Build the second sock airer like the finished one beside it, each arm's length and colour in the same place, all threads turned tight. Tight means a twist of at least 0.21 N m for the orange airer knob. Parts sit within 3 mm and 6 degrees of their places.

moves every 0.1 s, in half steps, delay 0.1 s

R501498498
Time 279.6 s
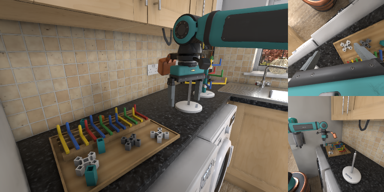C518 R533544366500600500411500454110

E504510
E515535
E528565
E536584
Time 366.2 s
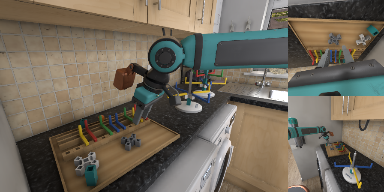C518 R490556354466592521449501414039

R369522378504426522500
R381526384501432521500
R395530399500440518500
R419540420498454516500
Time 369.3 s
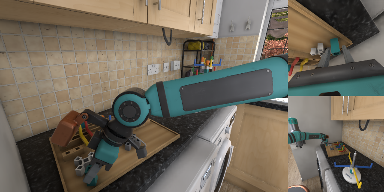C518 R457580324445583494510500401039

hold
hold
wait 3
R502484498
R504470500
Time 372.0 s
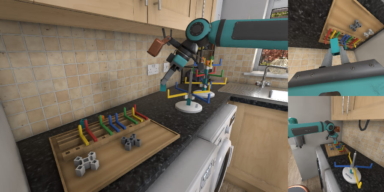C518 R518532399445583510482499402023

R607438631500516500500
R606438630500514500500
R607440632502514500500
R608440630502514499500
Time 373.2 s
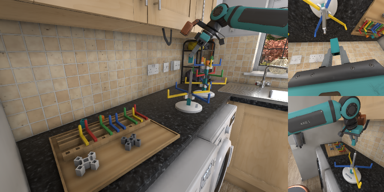C518 R564508456448583521461499408023

R516538517
R509532505
R503520501
hold
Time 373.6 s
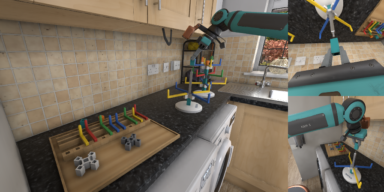C518 R568513461449583523459500409023

hold
R501500497
hold
hold
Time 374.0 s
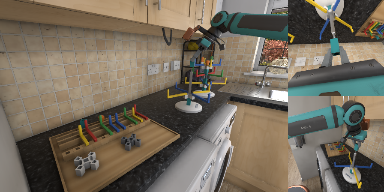C518 R567515461449583523459500409023

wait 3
R498498496
hold
hold
R501498497
hold
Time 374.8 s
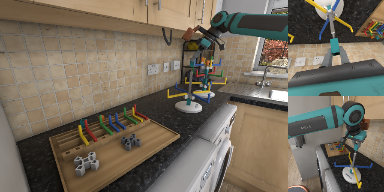C518 R567515461449583523459500409023

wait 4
R502510499
R502522499500502500500
R502540499
R502552499
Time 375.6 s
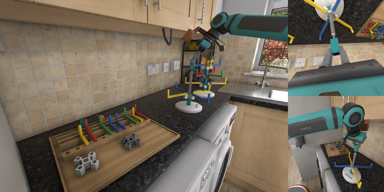C518 R567517461449583523459500409023

R503568497
R501580497
R503596497
R501606497
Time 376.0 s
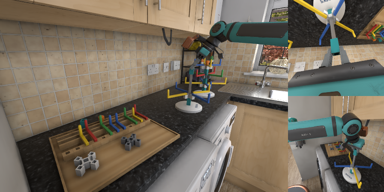C518 R567528461449583523458500409023

R502612499
R502614499
R502606499
R501594497
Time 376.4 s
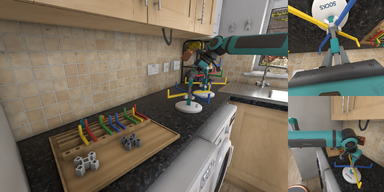C518 R567545461449583523458500409023

R503572497
R503550497
hold
R502510499
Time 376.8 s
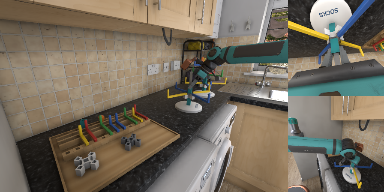C518 R567557461449583523458500409023

hold
hold
hold
R501498497500500500516
hold
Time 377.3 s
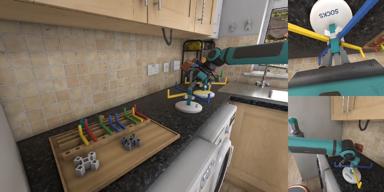C518 R567558461449583523458500409023

hold
hold
R505492497
R511482495
R522464490
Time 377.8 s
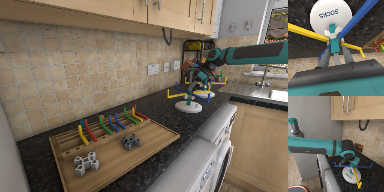C518 R568558461449583523458500409039

R532444483500502500500
R542422476499504498500
R549404468498508496500
R544400462497510495500
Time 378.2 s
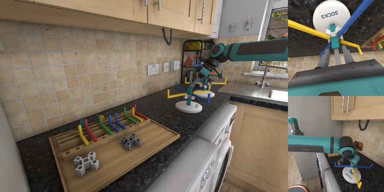C518 R571551459449583523458500409039

R530404452497510495500
R503428438498508496510
R470456425499504498500
R438486408500500500510
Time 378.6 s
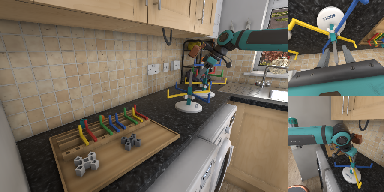C518 R577537453453585525453500412049

R407510396502494504500
R388528385502492504509
R375536381503490505500
R372540379503490505510
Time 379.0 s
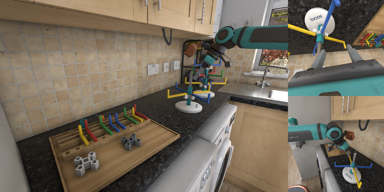C518 R565537438452584525454500411068

R369540378503490505500
R370540379501490506509
R368540379501490506500
R366542381501490506509
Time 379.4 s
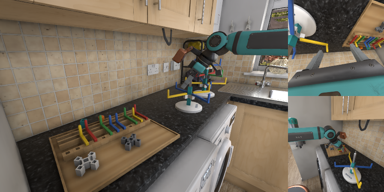C518 R545543420449583524458501409087

R365544383500488504500
R364546382500488504500
R365546383500488504500
R366546383501488504500
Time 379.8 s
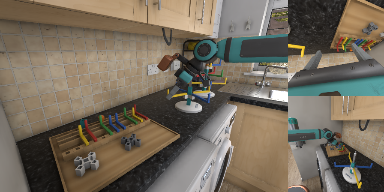C518 R524550402446582521463500407096

R366548384501490504500
R367548384499490504500
R368552387499490504500
R377556396499490503500
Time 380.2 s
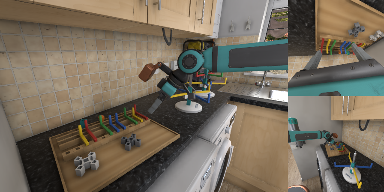C518 R503558384444581519468501405096

R389562408499490503500
R413568428
R444570450
R469566471
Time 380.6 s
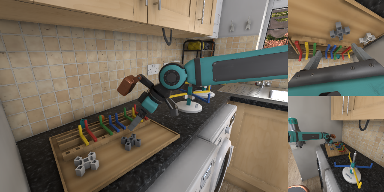C518 R485567369443580516473500404096

R488550487501498502500
R496534495
hold
hold
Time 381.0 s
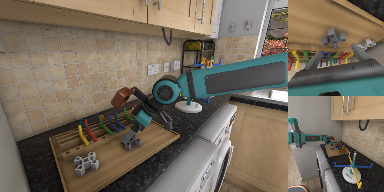C518 R481576366442580516474500403096

R504500499
hold
hold
hold
hold
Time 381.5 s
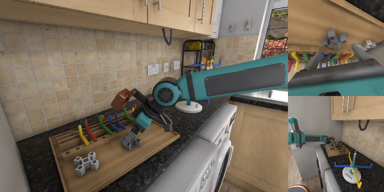C518 R481577366442580516474500403096

hold
R504496501
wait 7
R500506500
R500516500
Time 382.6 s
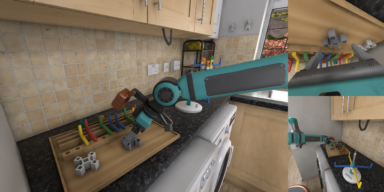C518 R481577366442580516474500403096

R499528498
R499536498
R501536498
R502532499
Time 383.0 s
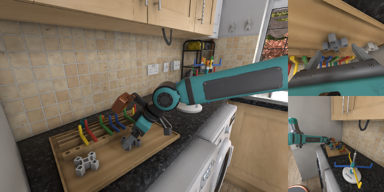C518 R481582366442580516474500403096

hold
hold
hold
R504498499500502500460
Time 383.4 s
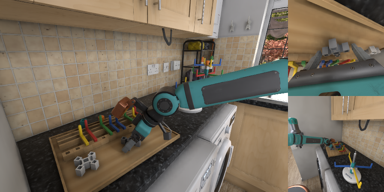C518 R481586366442580516474500403096

R502498499500502500460
R502498499500500500460
hold
hold
hold
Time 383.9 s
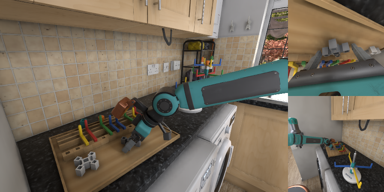C518 R481586366442580516474500403096

R504496499500500500460
R504496499500500500490
R504496499500500500490
R502496499500500500490
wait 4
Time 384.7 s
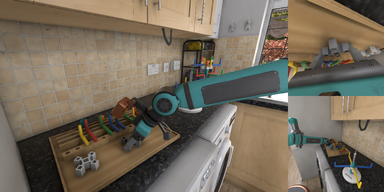C518 R481586366442580516474500403077

R504484499
R504470501
R513444509
R525422522500502500500
R548406549
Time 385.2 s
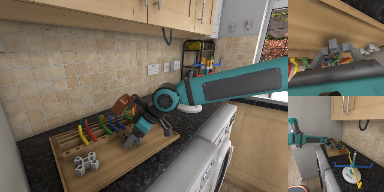C518 R481581367442580516474500403077

R570398574501504502500
R588400594500506500500
R597402604
R602406608500506500500
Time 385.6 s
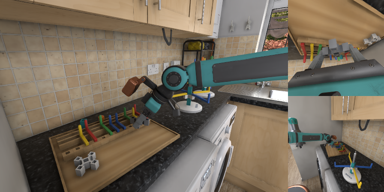C518 R491566378442580516472499404077

R606410613502506499500
R607410614502506499500
R609414615502506499500
R608414615500506500500
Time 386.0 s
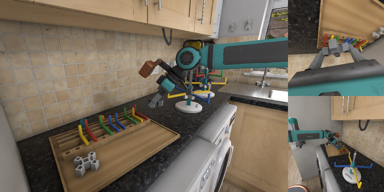C518 R507553395443580518470500405077

R607416617500506500500
R608416616500508500500
R609416615
R610418614502506499500
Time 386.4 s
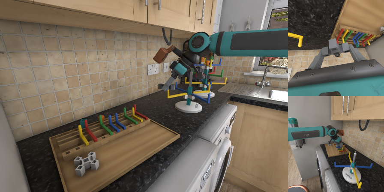C518 R523540413443580519466499406077

R610420616502506499500
R609420617502506499500
R608422617502508499500
R610424618
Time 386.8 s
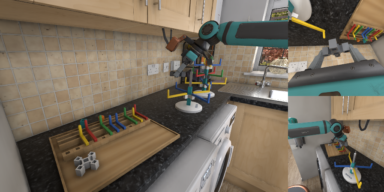C518 R540528431444580521464500407077

R608428616502506499500
R603436609500506500500
R593446600500506500500
R580464586500506500500
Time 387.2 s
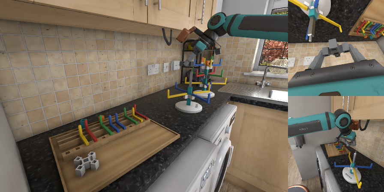C518 R556517449444580523461500408077

R565484570
R548512549
R528534529
R515540513
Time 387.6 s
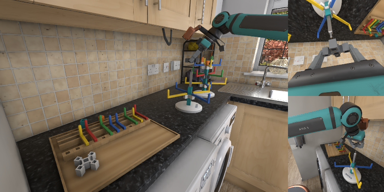C518 R566515460445580524459499409077

R506534504
R504520498
hold
R501502497
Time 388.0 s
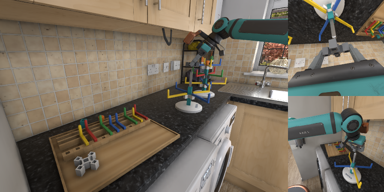C518 R567521461445580525459500409077

hold
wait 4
R498498496
hold
hold
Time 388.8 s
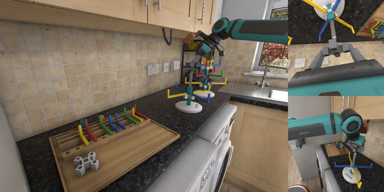C518 R567521461445580525459500409077

R501498497
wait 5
R501508497
R503520497
R503536497501502502500
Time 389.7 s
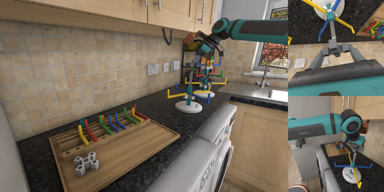C518 R567522461445580525459500409077

R501550497
R501562497
R501572497
R501584497
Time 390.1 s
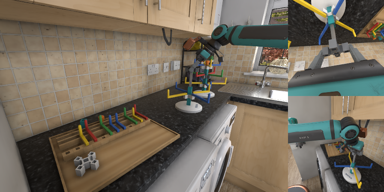C518 R567530461445579525458500409077

R504594498
R504592498501500497500
R503584497
R503562497
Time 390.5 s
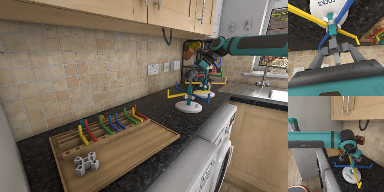C518 R567544461445579525458500409077

R503542497
R503522497
hold
hold
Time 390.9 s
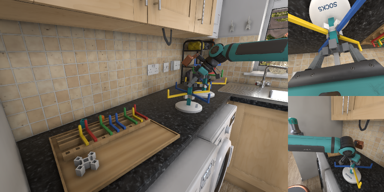C518 R567551461445580526458500409077

hold
hold
R504498498500500500519
hold
hold
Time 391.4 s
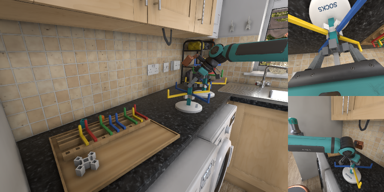C518 R567552461445580526458501409087

hold
R503492497
R510482493
R521466484
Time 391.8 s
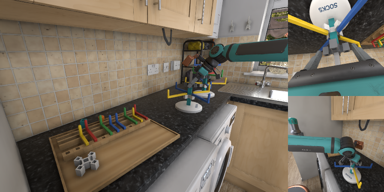C518 R567551461445580526458500409096

R534450473499504498500
R535442455497510493500
R528446432492518488500
R502460412489524481487
